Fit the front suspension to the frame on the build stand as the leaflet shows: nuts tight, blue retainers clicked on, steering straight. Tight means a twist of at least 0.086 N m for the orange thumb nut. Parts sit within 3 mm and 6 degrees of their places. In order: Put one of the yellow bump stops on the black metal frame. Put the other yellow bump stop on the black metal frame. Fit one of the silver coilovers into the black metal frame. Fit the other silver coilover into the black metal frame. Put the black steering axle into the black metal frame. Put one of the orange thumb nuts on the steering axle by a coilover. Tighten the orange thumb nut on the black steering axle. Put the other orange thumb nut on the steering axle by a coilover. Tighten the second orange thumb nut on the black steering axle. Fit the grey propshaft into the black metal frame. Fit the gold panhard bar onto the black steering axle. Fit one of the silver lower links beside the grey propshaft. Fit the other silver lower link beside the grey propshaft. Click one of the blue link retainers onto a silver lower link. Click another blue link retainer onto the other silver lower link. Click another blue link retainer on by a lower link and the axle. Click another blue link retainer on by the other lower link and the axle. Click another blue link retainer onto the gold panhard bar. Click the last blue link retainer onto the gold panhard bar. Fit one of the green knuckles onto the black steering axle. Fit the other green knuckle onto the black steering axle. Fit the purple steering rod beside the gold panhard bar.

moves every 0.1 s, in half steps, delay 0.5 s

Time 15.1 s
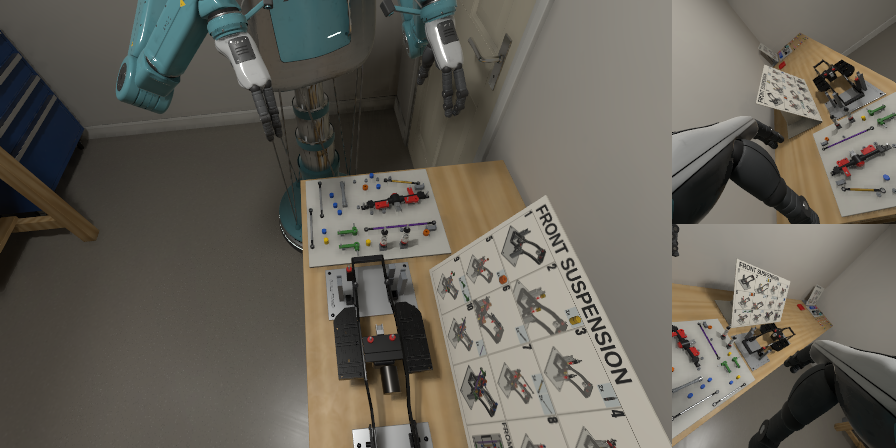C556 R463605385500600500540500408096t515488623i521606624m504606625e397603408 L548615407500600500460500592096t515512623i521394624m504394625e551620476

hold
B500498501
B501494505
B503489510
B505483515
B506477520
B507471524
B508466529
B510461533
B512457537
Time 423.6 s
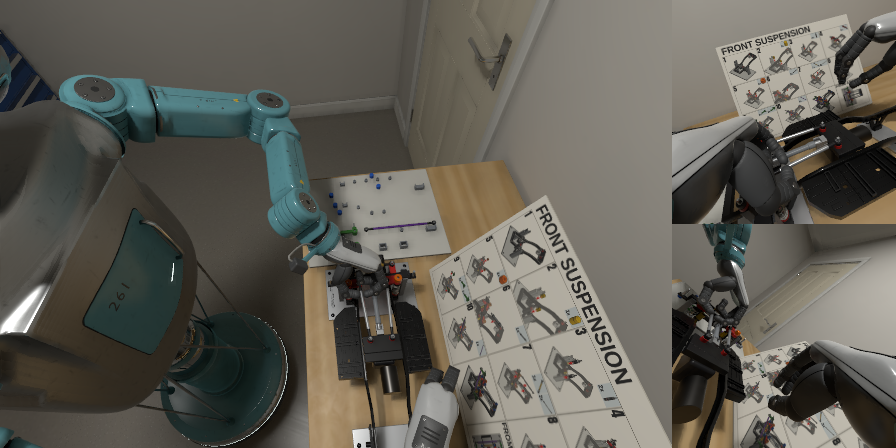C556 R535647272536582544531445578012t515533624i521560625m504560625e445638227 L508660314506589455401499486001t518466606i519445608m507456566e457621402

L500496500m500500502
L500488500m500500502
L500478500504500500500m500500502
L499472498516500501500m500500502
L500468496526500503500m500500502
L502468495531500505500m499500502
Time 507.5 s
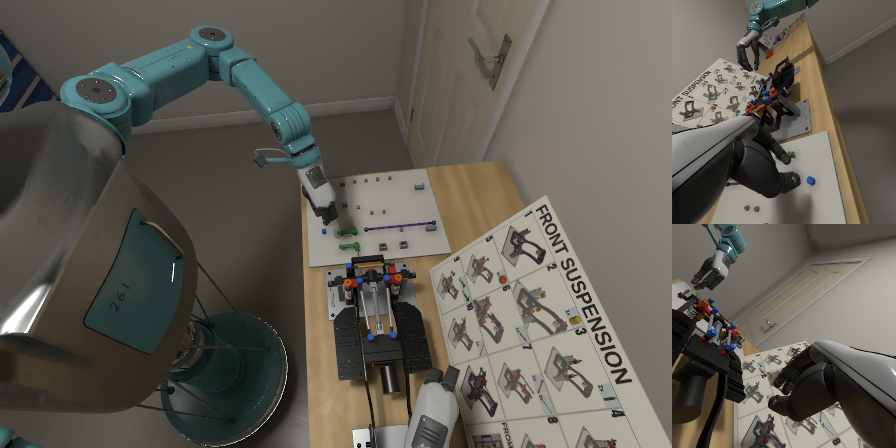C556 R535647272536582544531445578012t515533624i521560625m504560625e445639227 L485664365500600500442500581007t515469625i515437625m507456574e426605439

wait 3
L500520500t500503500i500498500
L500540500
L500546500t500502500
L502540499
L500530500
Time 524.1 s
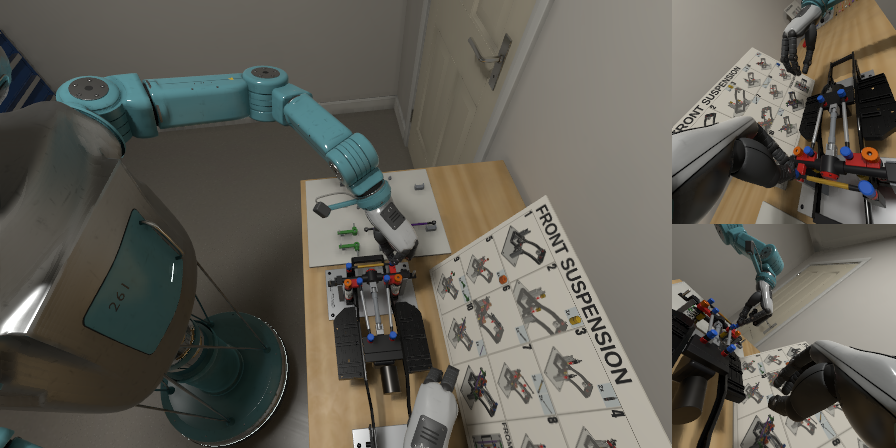C556 R535647272536582544531445578012t515533624i521560625m504560625e445639227 L523651331503600496424505565000t512458624i517449625m507456567e460609406

Lt504487496i500512496m500500503
Lt504490497i501510497m500500501
Li501508497
hold
Lt503499500i499499500m500500502
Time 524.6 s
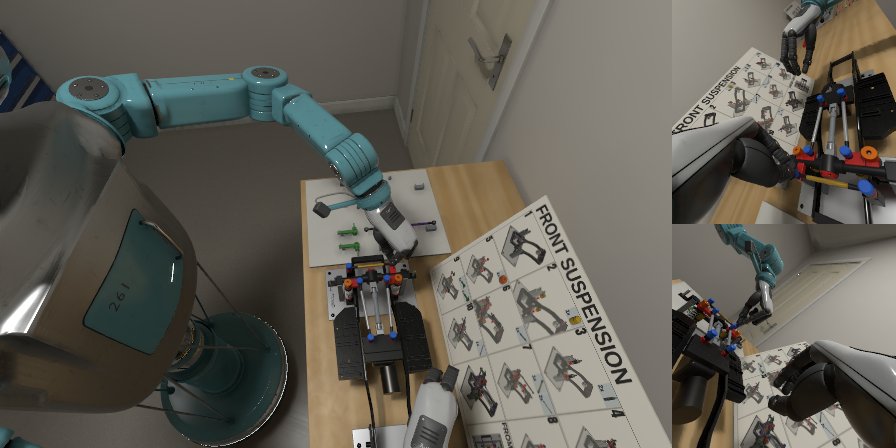C556 R535647272536582544531445578012t515533624i521560625m504560625e445639227 L523652331503600496424505565000t512458624i518449626m507456564e460610406

L503500501m500501504
L499490503501496502500m500501506
L495482509500490500500
L481480520500480500500t503497499m500500503
L470486530503468501500m500500502
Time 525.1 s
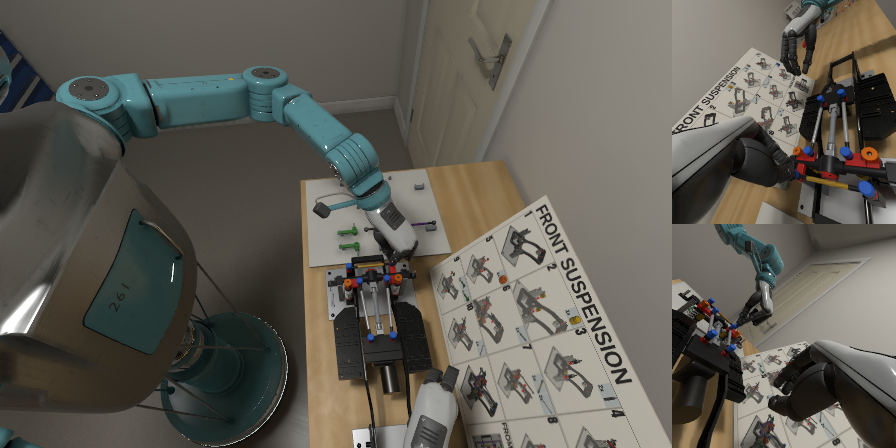C556 R535647272536582544531445578012t515533624i521560625m504560625e445639227 L523651330503600496424505565000t512459625i517450625m507456566e460610406

L466500536504462503500
L465508539502462504500
L462514542501464502500
L461518543501464502500
L461524540502462504500
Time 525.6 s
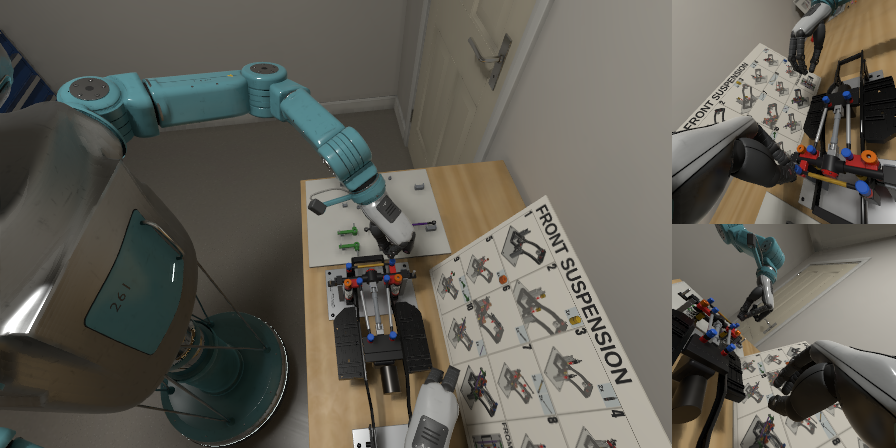C556 R535647272536582544531445578012t515533624i521560625m504560625e445639227 L520648333503600497417504556000t513460625i517450625m507457573e459608408

L461528540502462504500
L462532538502462504500
L464538537502464504500e484512512
L473544528501470502500
L483546519503478501500
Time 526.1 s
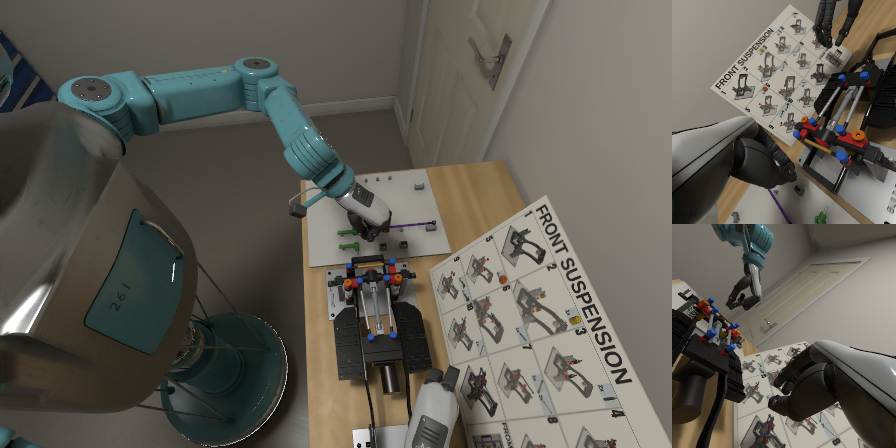C556 R535647272536582544531445578012t515533624i521560625m504560625e445639227 L510651344502600499403502525000t513460625i517450625m507457574e454610416

L489542510503488501500
L497530504
L500516500
hold
hold
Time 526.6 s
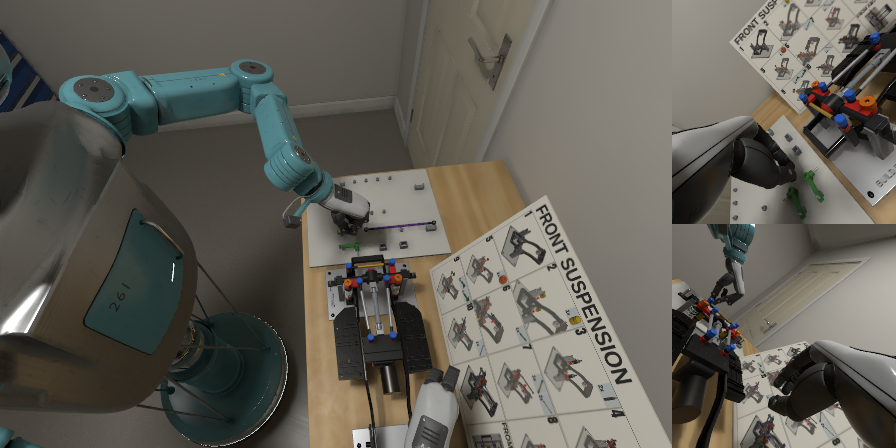C556 R535647272536582544531445578012t515533624i521560625m504560625e445638227 L502661353500600500400500494000t513460625i517450625m507457574e449614420

L500500500
hold
hold
hold
hold
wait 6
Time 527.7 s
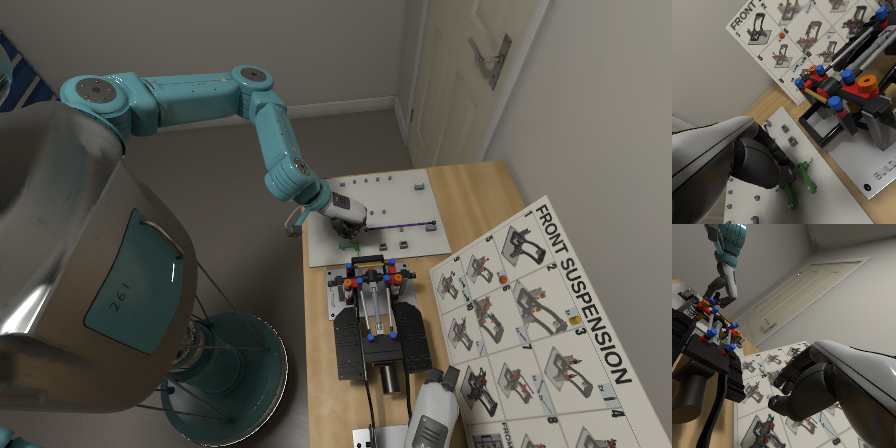C556 R535647272536582544531445578012t515533624i521560625m504560625e445639227 L501666354500600501400500491000t513460625i517450625m507457574e448617419

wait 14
Lt502506501i499491502
Lt502520501i498479503
Lt502528500i498470501
Lt501524499i499474500
Li500482497
hold
hold
hold
hold
hold
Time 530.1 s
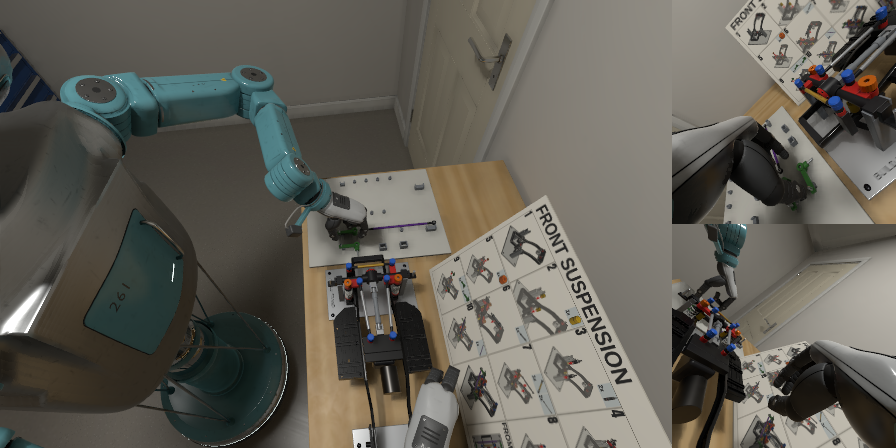C556 R535647272536582544531445578012t515533624i521560625m504560625e445639227 L501666354500600501400500491032t515486625i515423627m507457574e448617419

hold
L500504500
L500522500498498501500
L500540500
L500544500
L499538498
L499528498
L498520501
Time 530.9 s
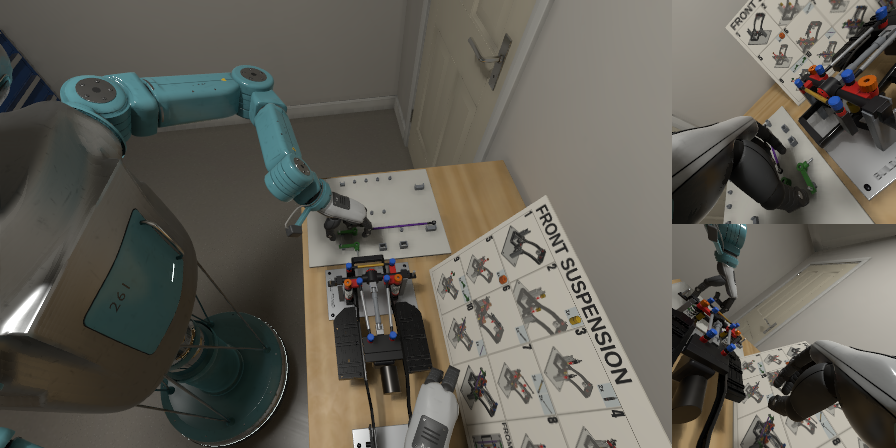C556 R535647272536582544531445578012t515533624i521560625m504560625e445639227 L501666354500600501400500491038t515490625i515416625m507457574e448617419

hold
L500502500
hold
hold
Lt500498500
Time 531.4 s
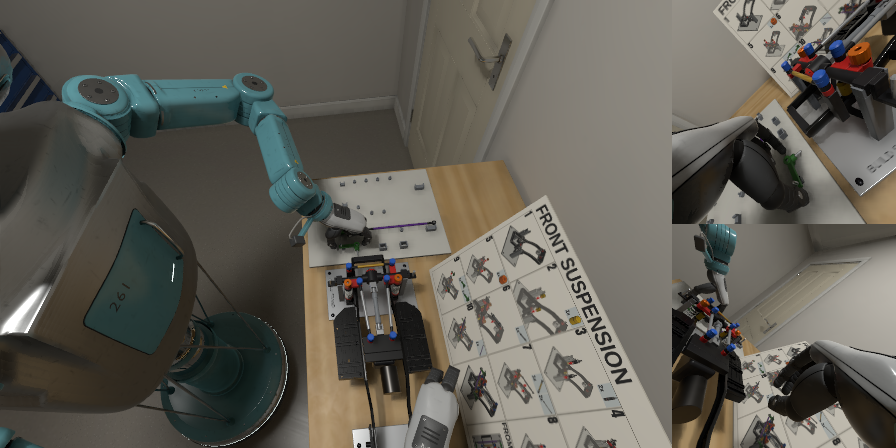C556 R535647272536582544531445578012t515533624i521560625m504560625e445639227 L501676354499600500401499490038t515490625i515416625m507457574e446622418

Lt500493500i500505500
hold
Li500505500
Lt500496500i500505500
Lt500502500i500501500
Lt500498499i500504499
Lt501493499i501507499m500500497
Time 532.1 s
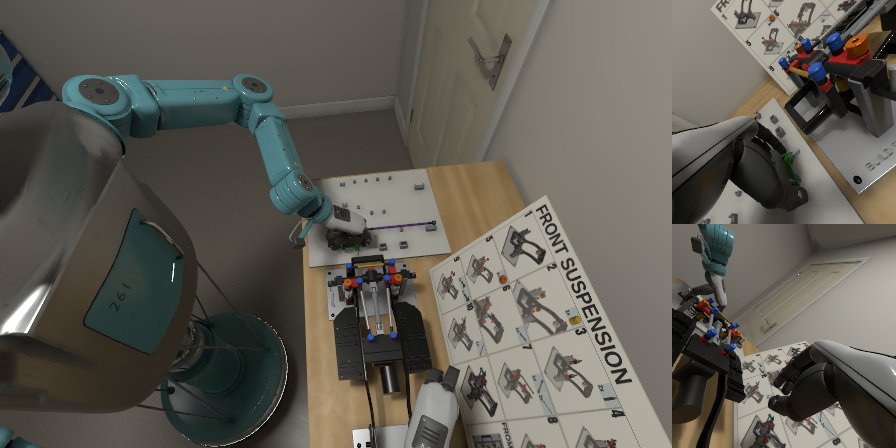C556 R535647272536582544531445578012t515533624i521560625m504560625e445639227 L501677354499600500401499490034t515486625i515419625m507457574e446622418

Lt501491499
Lt501491499i501507500m500500497
Lm500500497
Lt500492499i500508499m500500497
Lm500500497
Lm500500497
L500496500
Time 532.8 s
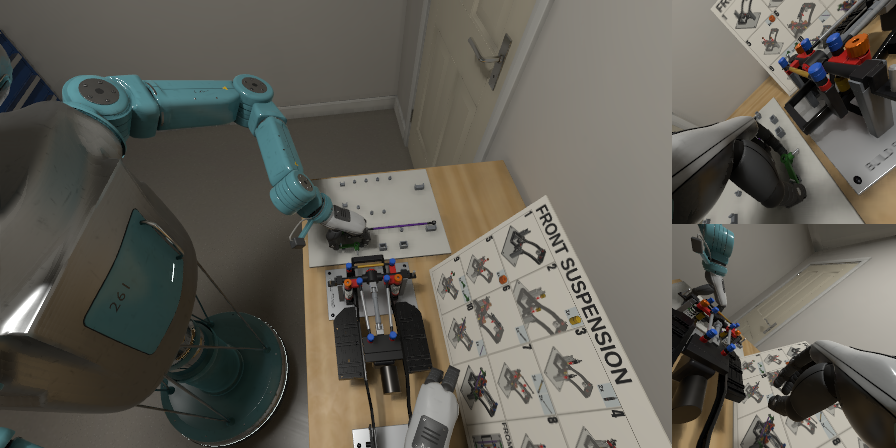C556 R535647272536582544531445578012t515533624i521560625m504560625e445639227 L501677354499600500401499490029t515483624i516423625m507457571e446622418

L500480500m500500497e506486504
L499460498499504498500
L497450493499516498500
L494448487500528500500m500499498
L494452483500536500500
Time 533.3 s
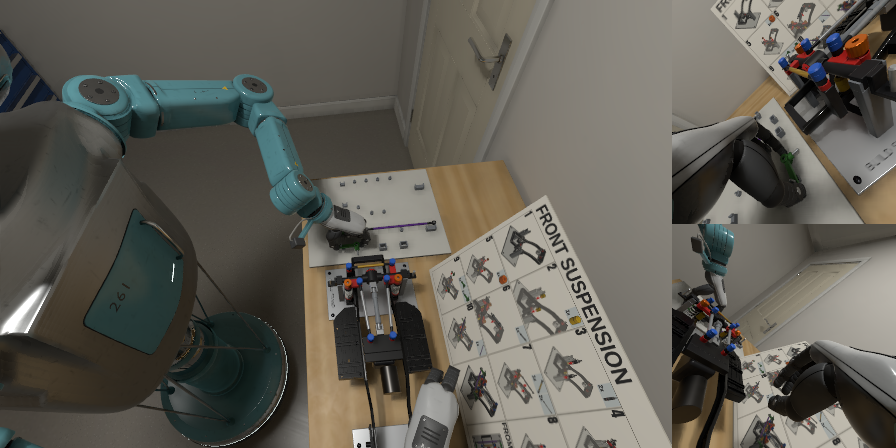C556 R535647272536582544531445578012t515533624i521560625m504560625e445639227 L501677354499600500401499490029t515483624i515423625m507457567e446622418

L492456479500538500500
L492460477500538500500
L492462477500538500500
L492464477500538500500
L492466477500538500500
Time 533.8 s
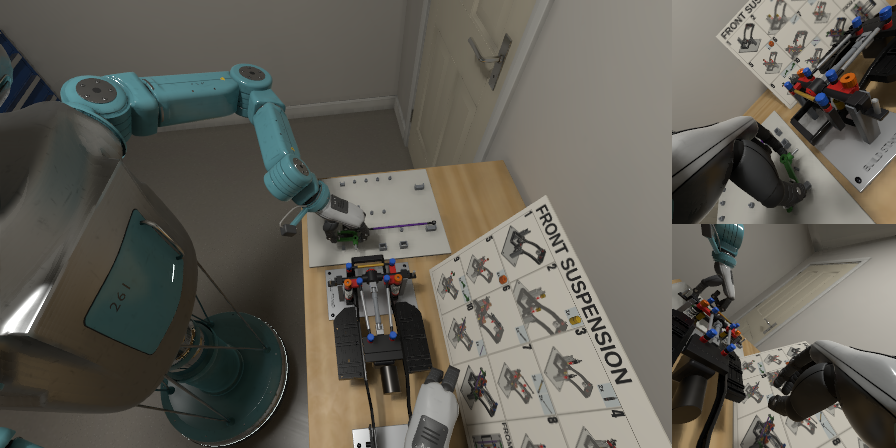C556 R535647272536582544531445578012t515533624i521560625m504560625e445639227 L500666352500600500400500504029t515483624i515423625m507456564e447617421

L491468476500538500500e506474504
L491470476498536501500
L491472476498536501500
L491474476500538500500
L493474475500538500500
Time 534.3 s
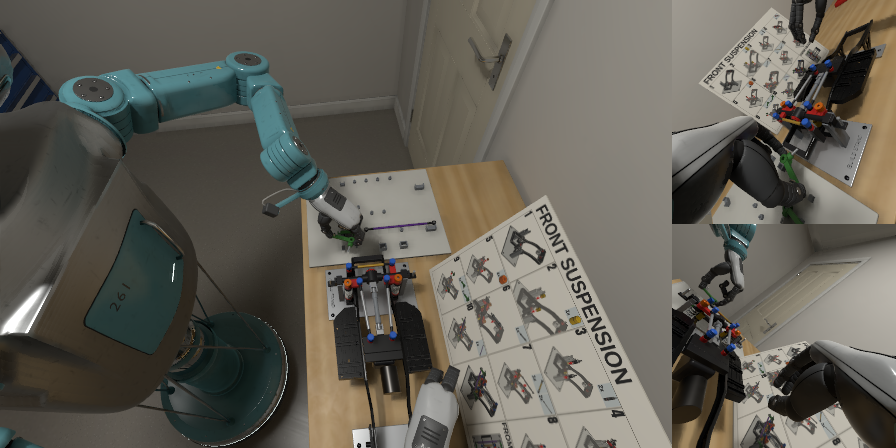C556 R535647272536582544531445578012t515533624i521560625m504560625e445639227 L498656346501600500408500538029t515483624i515423625m507456563e447611423

L491478476500538500500
L491480476500538500500
L491482476498536501500
L491484476498536501500
L492488477500538500500
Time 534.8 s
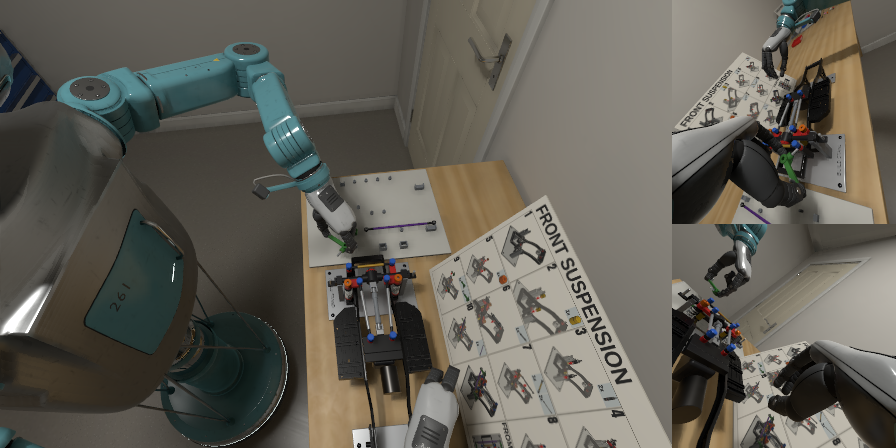C556 R535647272536582544531445578012t515533624i521560625m504560625e445639227 L495648340501600500426501567029t515483624i515423625m507456563e449606423

L492492477500538500500
L492496477500538500500
L492504479500538500500
L493514481500534500500e515504480
L496530486500528500500e510510484
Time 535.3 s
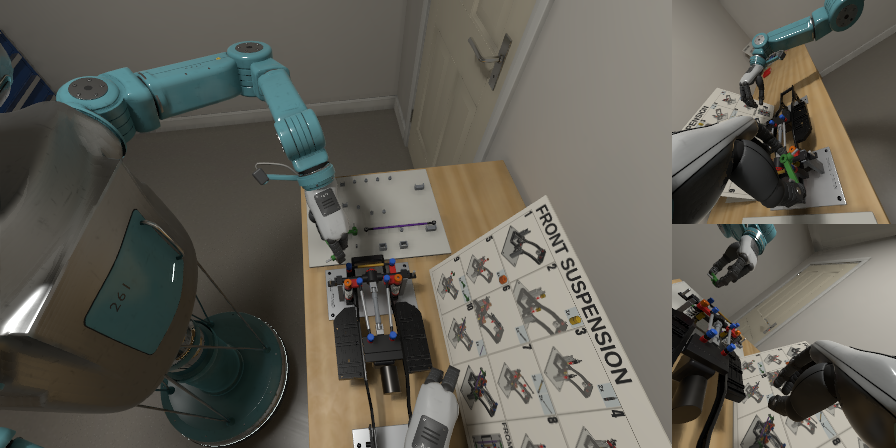C556 R535647272536582544531445578012t515533624i521560625m504560625e445639227 L493643333501600499453501588029t515483624i515423625m507456563e452604421

L498540492500518500500
L498538496500510500500
L499528498
L500516500
hold
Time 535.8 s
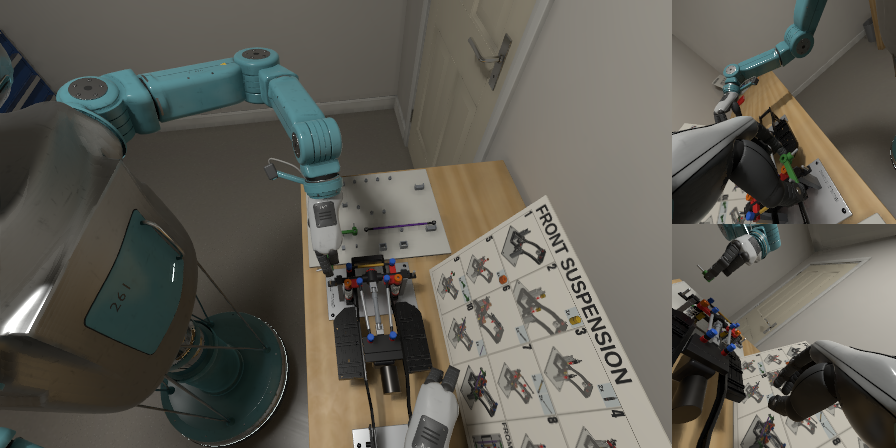C556 R535647272536582544531445578012t515533624i521560625m504560625e445639227 L491645328501600499484501599029t515483624i515423625m507456563e456605415

hold
hold
hold
hold
hold
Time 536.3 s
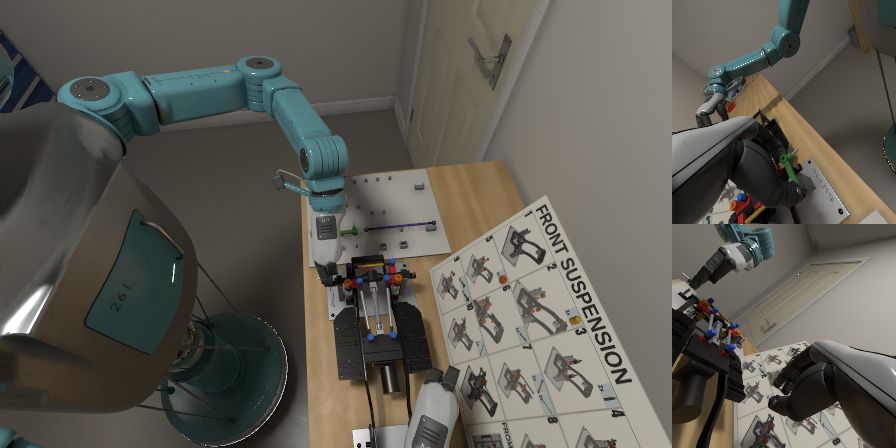C556 R535647272536582544531445578012t515533624i521560625m504560625e445639227 L491652327500600499491501600029t515483624i515423625m507456563e456608414

L501500502499504503500t499493499i501508499m500499500
L504502503499508507500
hold
hold
hold
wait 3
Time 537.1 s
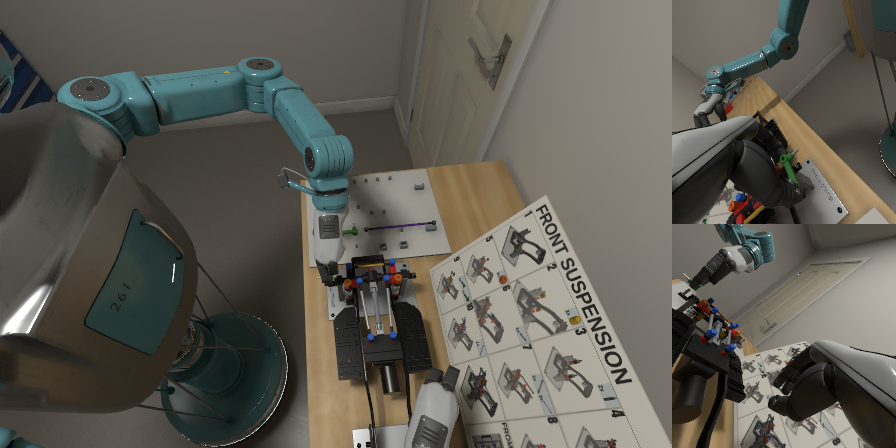C556 R535647272536582544531445578012t515533624i521560625m504560625e445639227 L491652327498600499494501600029t514483624i515423625m507455563e456609413

hold
L499502498
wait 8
L500502500502498499500t501492499
hold
L500504500
L500506500
L500508500
L500510500
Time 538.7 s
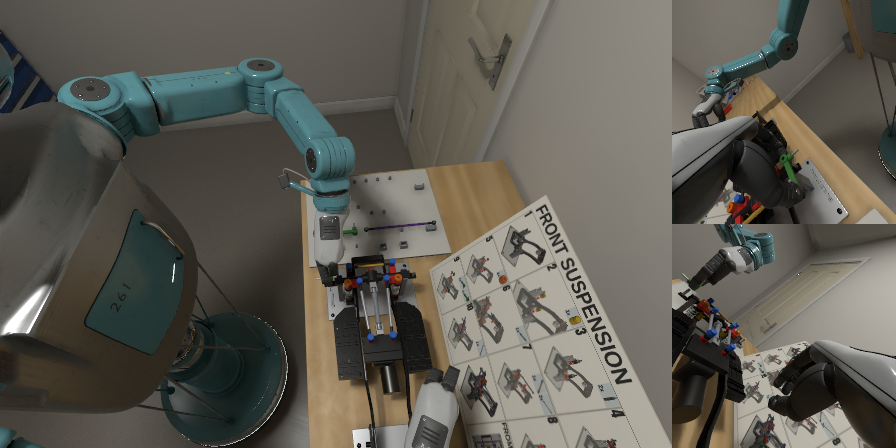C556 R535647272536582544531445578012t515533624i521560625m504560625e445639227 L491653327497600499494501600029t514483624i515423625m507455563e457609413

hold
hold
L500502500
hold
hold
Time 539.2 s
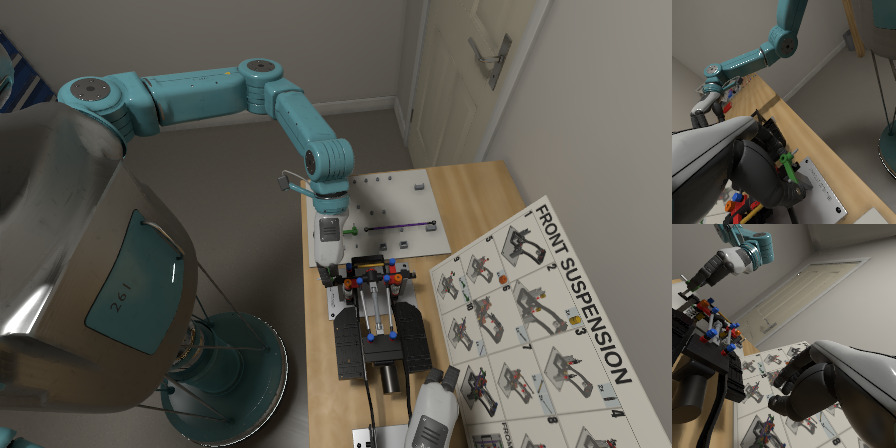C556 R535647272536582544531445578012t515533624i521560625m504560625e445639227 L491654327498600500493500600029t515483624i515423625m507455563e457609413

hold
hold
hold
hold
hold
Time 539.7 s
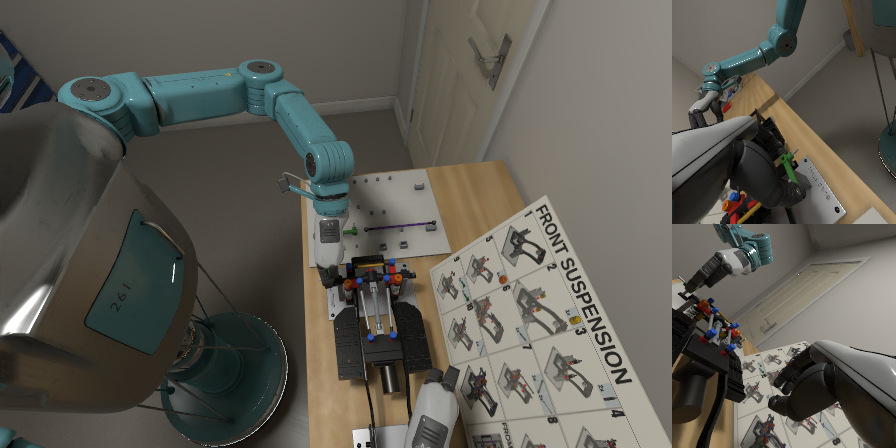C556 R535647272536582544531445578012t515533624i521560625m504560625e445639227 L491655327498600500493500600029t515483624i515423625m507455563e456610413

L500502500
L500506500
L500510500
L500510500
L500510500
L500510500
L500508500
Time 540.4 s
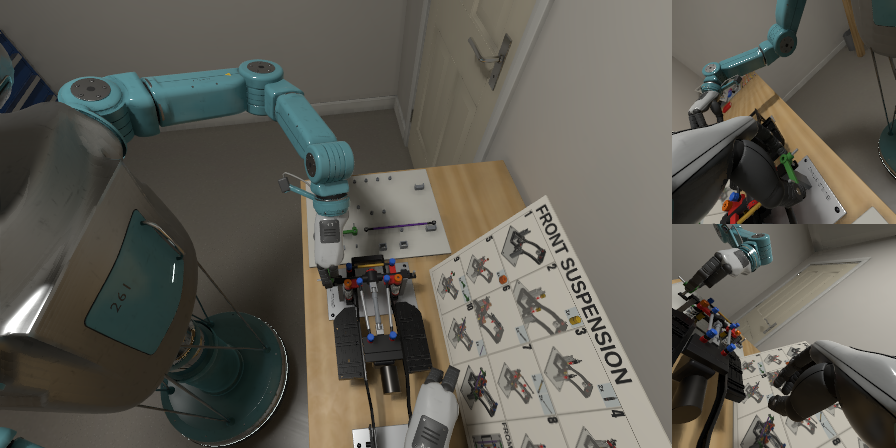C556 R535647272536582544531445578012t515533624i521560625m504560625e445639227 L491655327498600500493500600029t515483624i515423625m507455563e456610413

hold
hold
hold
Lt501496500i500504500
Lt500499500i500500501
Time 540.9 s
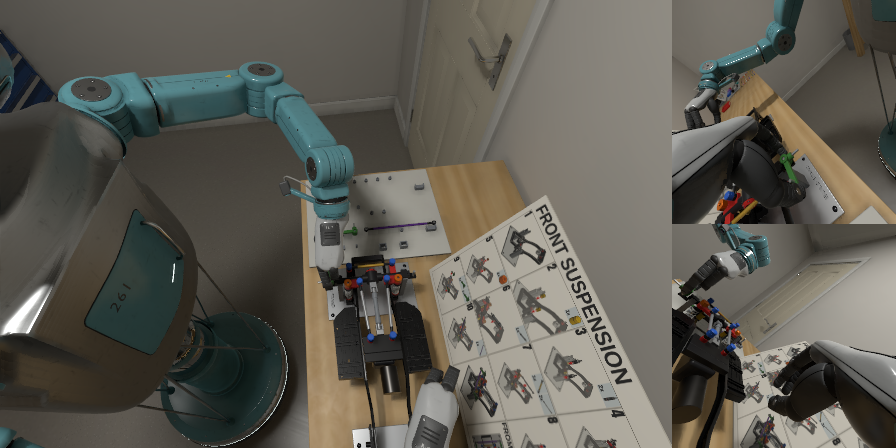C556 R535647272536582544531445578012t515533624i521560625m504560625e445639227 L491658327498600500493500600029t515483624i515423625m507455563e456611412

Lt500501500i500499500
Lt499502500i500499500
Lt500502500i500498499
Lt500503500i500497500
hold
Lm500501505
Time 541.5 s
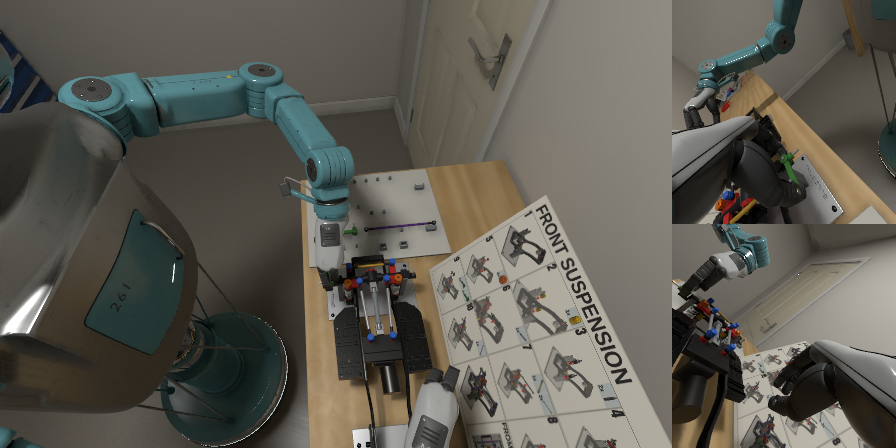C556 R535647272536582544531445578012t515533624i521560625m504560625e445639227 L491658327498600500493500600031t515484624i515422626m507455563e456611412

Lm500502507
Lm500502507
Lm499500506
Lm499500504
L500496500m500500503
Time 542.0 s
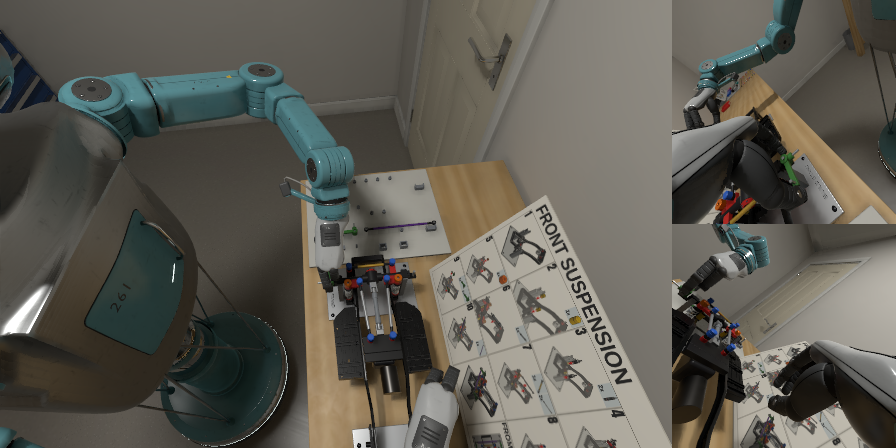C556 R535647272536582544531445578012t515533624i521560625m504560625e445639227 L491658327498600500493500600036t515487624i515419625m507455563e456611412

L500486500m500500502
L501472502502496499500
L503460505502490499500
L503460512499480498500
L505470520499470498500
